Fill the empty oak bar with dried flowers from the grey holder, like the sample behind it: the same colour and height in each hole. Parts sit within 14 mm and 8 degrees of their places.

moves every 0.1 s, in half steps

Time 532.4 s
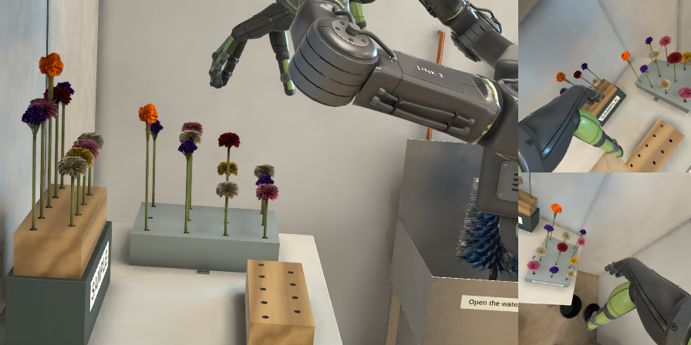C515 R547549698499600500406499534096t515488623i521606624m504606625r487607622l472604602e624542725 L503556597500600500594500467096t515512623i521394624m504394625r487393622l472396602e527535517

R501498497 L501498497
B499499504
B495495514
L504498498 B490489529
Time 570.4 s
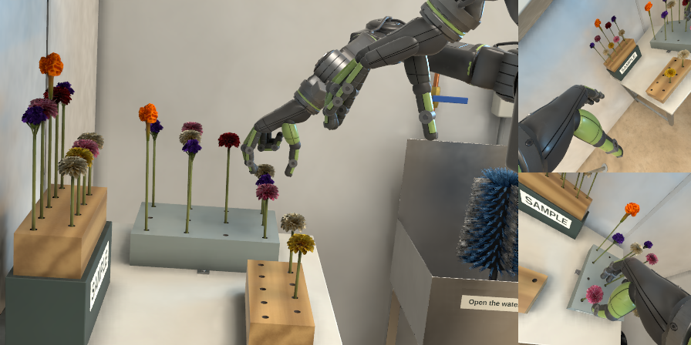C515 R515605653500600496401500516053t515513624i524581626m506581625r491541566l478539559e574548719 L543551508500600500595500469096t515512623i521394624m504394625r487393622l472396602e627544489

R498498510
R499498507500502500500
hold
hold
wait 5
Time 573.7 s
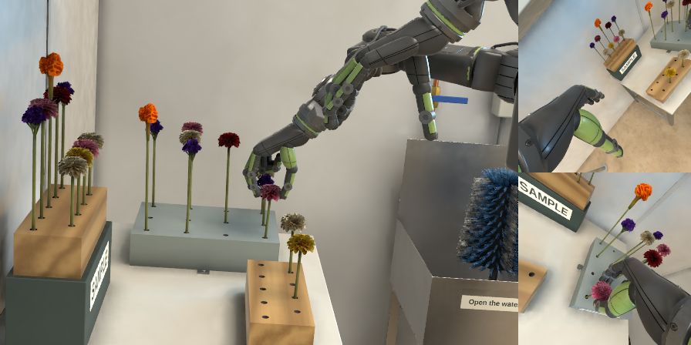C515 R515617653500600496402500517035t515521625i524570626m506571625r490540561l479539556e574553719 L543551508500600500595500469096t515512623i521394624m504394625r487393622l472396602e627544489

R500454500t500503499r500501500
R503438501
R503432501t500502500i500498500m500499500r500501501
R501432497t500502500l500500501
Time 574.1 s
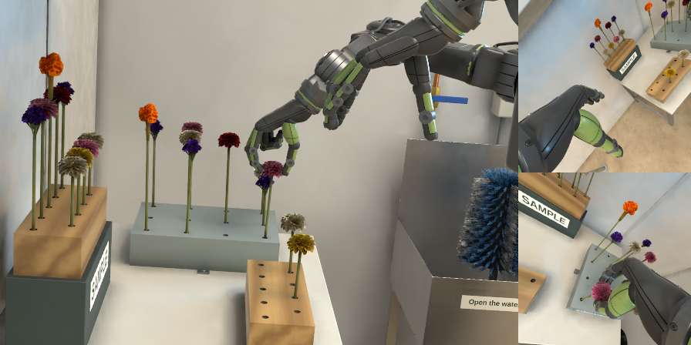C515 R515603653500600496402500517035t515521625i524570626m506571625r490541562l479539556e574548720 L543551508500600500595500469096t515512623i521394624m504394625r487393622l472396602e627544489

R500440491
R499454474r500500501
R499468456t500502500
R496478433503502501500l500500501
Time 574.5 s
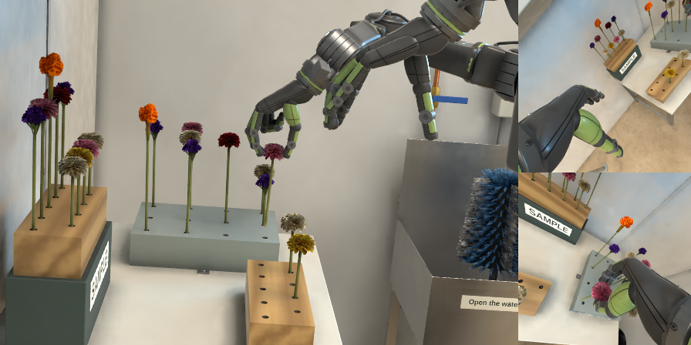C515 R515594646500600497402500518035t515521625i524570626m506571625r490541563l479539557e572544715 L543551508500600500595500469096t515512623i521394624m504394625r487393622l472396602e627544489

R496488413r500500501e455482426
R497496402500500500500i500499499e456482413
R498502399e459490406
R501504397e464502406
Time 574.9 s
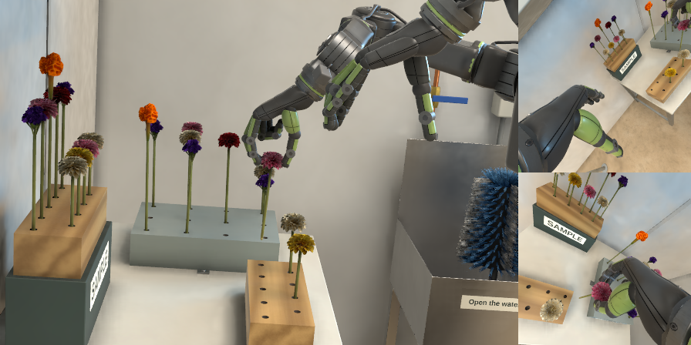C515 R514594624500600497402501518035t515521625i524570625m506571625r490541564l478539558e562541697 L543551508500600500595500469096t515512623i521394624m504394625r487393622l472396602e627544489

R504506398t501502499e471506407
R514506404
R524506413
R540504427499500503500
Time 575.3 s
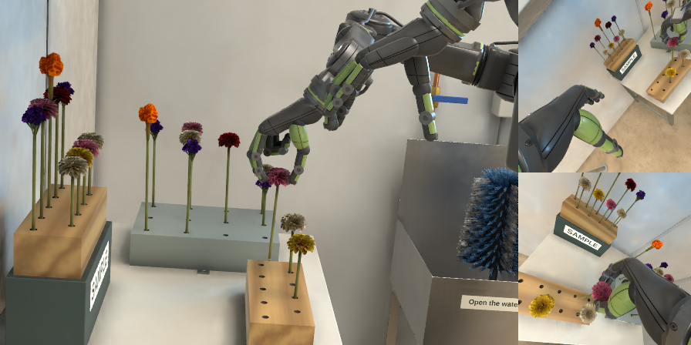C515 R517596603500600497402500518035t515521624i524570625m506571625r490541564l478539558e558541677 L543551508500600500595500469096t515512623i521394624m504394625r487393622l472396602e627544489

R551504444
R549506463
R538510477
R520512490
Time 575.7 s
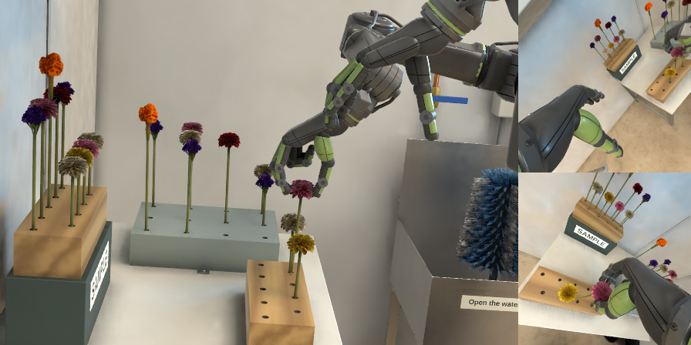C515 R526598595499600497402499518035t516521624i524570625m506571625r490541564l478539558e557542669 L543551508499600500595501469096t515512623i521394624m504394625r487393622l472396602e627544489

R507512501
R504510503
R502504504
R502500504
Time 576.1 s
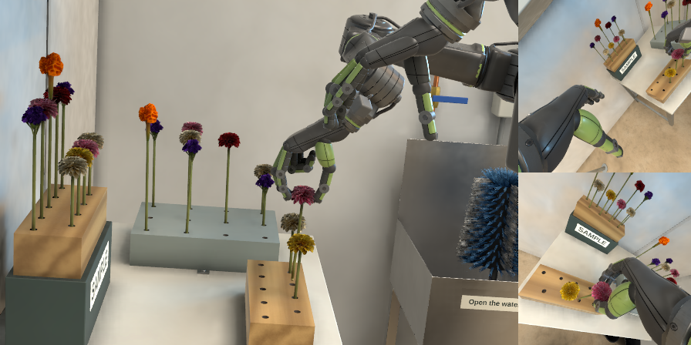C515 R527600595499600497402500518034t516521624i524570625m506571625r490541564l478539558e557543668 L543551508500600500595501469096t515512623i521394624m504394625r487393622l472396602e627544489

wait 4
R500498504
hold
R502498504
hold
hold
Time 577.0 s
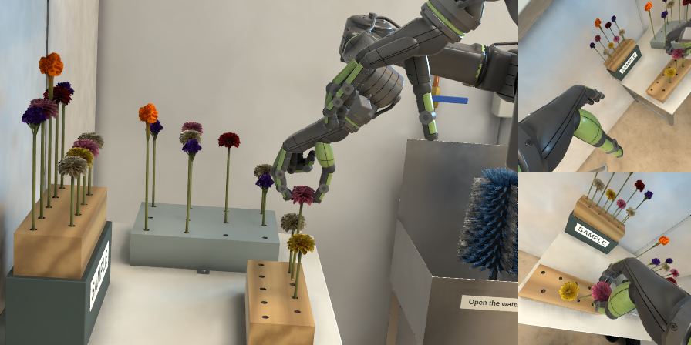C515 R526600595499600497402500518034t516521624i524570625m506571625r490541564l478539558e557543669 L543551508500600500595501469096t515512623i521394624m504394625r487393622l472396602e627544489

R507498505
R511500508t499501500i500499500
R506502508
R501506506
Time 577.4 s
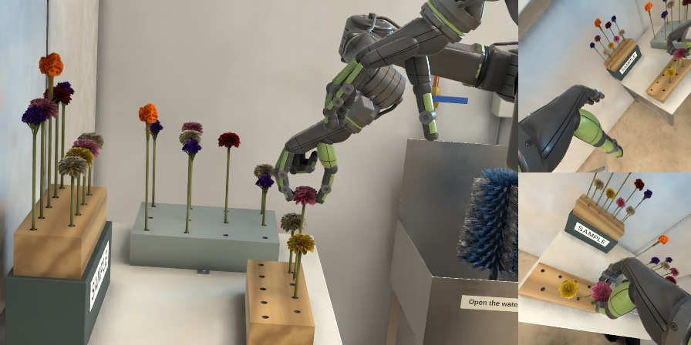C515 R527601596499600497402499518035t515520624i524570625m506571625r490541564l478539558e557543670 L543551508500600500595501469096t515512623i521394624m504394625r487393622l472396602e627544489

R500510504t500502500
R500510504
R500508504
R502504504
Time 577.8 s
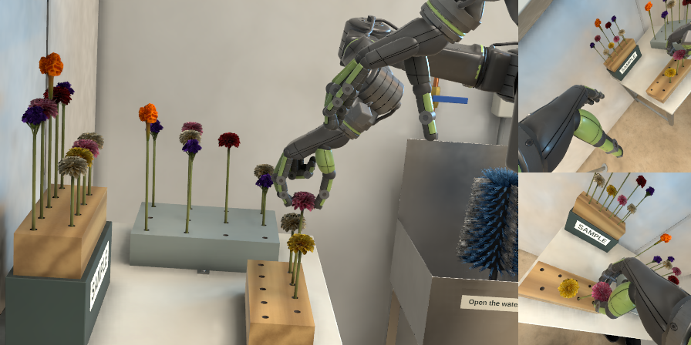C515 R527603597499600497402500518035t515521624i524570625m506571625r490541564l478539558e557545670 L543551508500600500595501469096t515512623i521394624m504394625r487393622l472396602e627544489

Rt501501500
R501498502
hold
Rt500502500
R503500501
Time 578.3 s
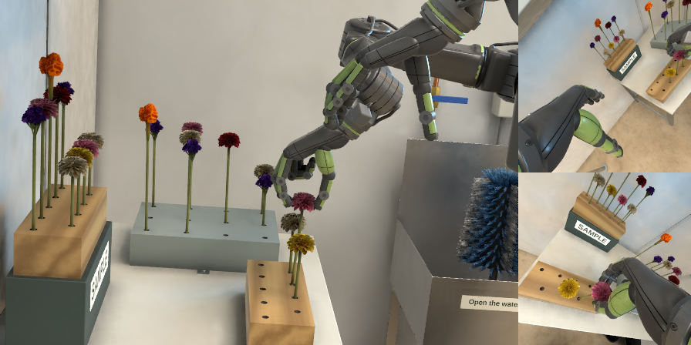C515 R527603597499600497402500518035t515520624i524570625m506571625r490541564l478539558e557545670 L543551508500600500595501469096t515512623i521394624m504394625r487393622l472396602e627544489

R502508499502500499500
R501518497503500496500
R501530497503500496500
R499536498
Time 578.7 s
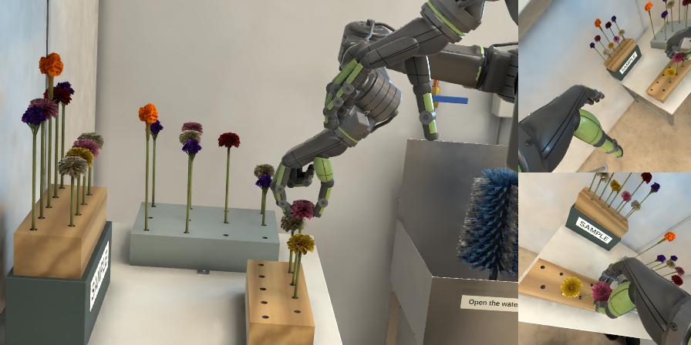C515 R527607596501600499402501518035t515521625i524570625m506571625r490541564l478539558e556547668 L543551508499600500595501469096t515512623i521394624m504394625r487393622l472396602e627544489

R500538500
R503536501
R504526503500500500500
R502516504t500501500
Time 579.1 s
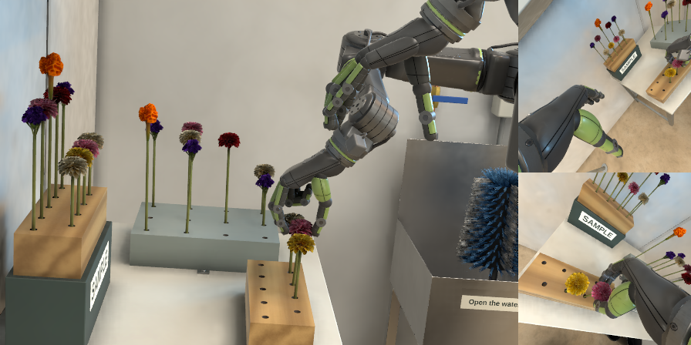C515 R527615595501600499402501518035t515520625i524570625m506571625r490541564l478539558e556551667 L543551508500600500595500469096t515512623i521394624m504394625r487393622l472396602e627544489

R502508504i500499500
Rt500499500i500501500m500501500
Rt500497500i500504500m500504500
Rt500494500i500506500m500506500
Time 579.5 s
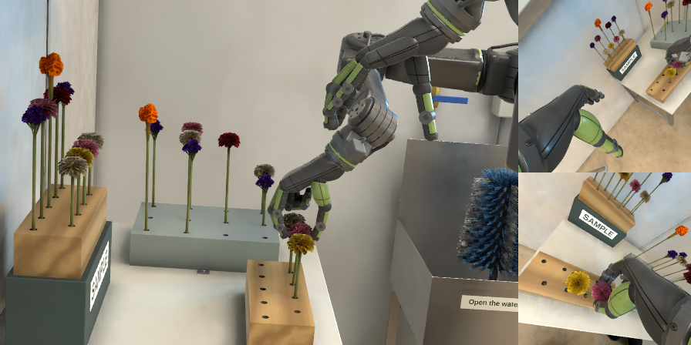C515 R527617595501600499402501518037t515519625i524571625m506572625r490541564l478539558e556552667 L543551508500600500595501469096t515512623i521394624m504394625r487393622l472396602e627544489

Rt500494500i500508500m500507500r500500501l500500501
hold
Rt500499500r500500502
Rr500499501l501500501
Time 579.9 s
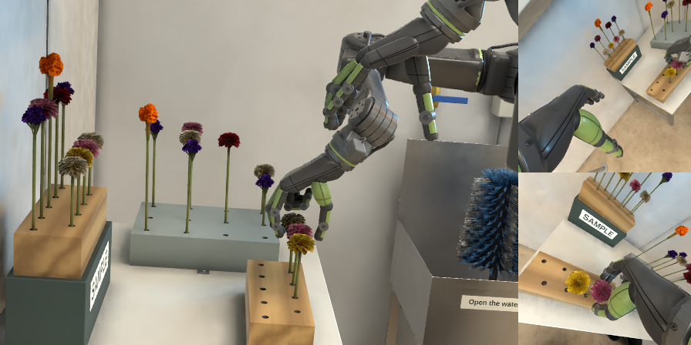C515 R527617595501600499402501518050t515514625i524579625m506579625r490541565l478539559e556552667 L543551508500600500595501469096t515512623i521394624m504394625r487393622l472396602e627544489

Rr500499501
R501494502t500499500i500502500m500502500
R501474502
R501452502
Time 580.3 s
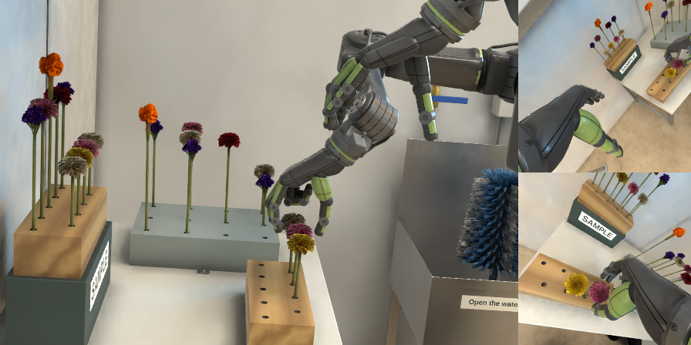C515 R527613595501600499402501518052t515513625i524581625m506581625r490540566l479539559e556550667 L543551508500600500595500469096t515512623i521394624m504394625r487393622l472396602e627544489

R501440506
R500436513
R497448530
R496464551
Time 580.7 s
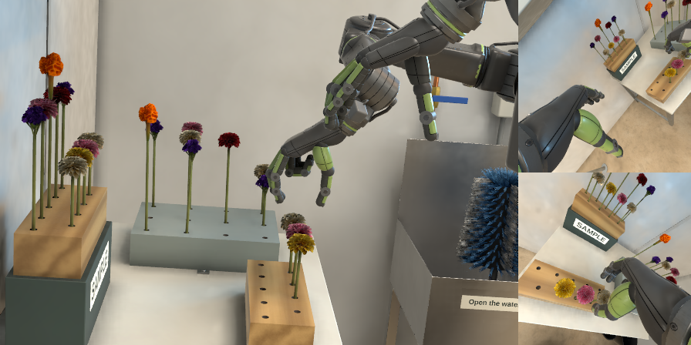C515 R526601600501600499402501518053t515513625i524581625m507581625r490540566l479539559e557544671 L543551508499600500595501469096t515512623i521394624m504394625r487393622l472396602e627544489

R493478577
R490488598
R488494608498500501500
R488498613
